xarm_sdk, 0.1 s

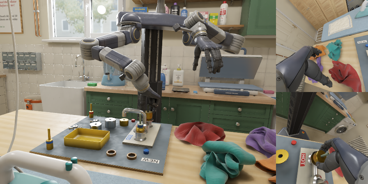R 398 -195 90, 1 0 -100, -53 85 0, 37, tips 15 22 124, 23 73 125, 6 73 124, -10 43 56, -22 42 51. L 546 -16 309, 0 0 -100, -100 0 0, 96, tips 15 12 123, 21 -106 124, 4 -106 125, -13 -107 122, -28 -104 102. Base. Camera 1223 -492 352, -94 28 -18, 28 96 3
right.set_servo_cartesian([398.4, -195.1, 89.7, -179.9, 0.4, -148.3])
right.set_gripper_position(324)
right.move_thumb(15.2, 21.6, 124.2)
right.move_index(23.4, 73.1, 125.1)
right.move_middle(5.8, 73.3, 124.5)
right.move_ring(-10.4, 42.6, 55.9)
right.move_little(-21.9, 41.6, 51.2)
left.set_servo_cartesian([546.3, -16.1, 309.1, 179.8, 0.2, -89.9])
left.set_gripper_position(850)
left.move_thumb(15.0, 12.0, 123.1)
left.move_index(21.1, -105.6, 124.2)
left.move_middle(4.0, -106.2, 125.3)
left.move_ring(-12.6, -106.9, 121.5)
left.move_little(-28.2, -104.4, 102.2)
base.move(0.0, 0.0, 0.0)

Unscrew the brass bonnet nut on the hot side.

right.set_servo_cartesian([398.8, -195.1, 88.9, -179.9, 0.4, -139.3])
right.set_gripper_position(203)
right.move_thumb(16.2, 21.6, 124.2)
right.move_index(23.4, 72.1, 125.1)
right.move_middle(5.8, 72.3, 124.5)
right.move_ring(-10.6, 42.8, 55.6)
right.move_little(-21.2, 40.8, 51.8)
left.set_servo_cartesian([546.3, -16.1, 309.4, 179.8, 0.1, -90.0])
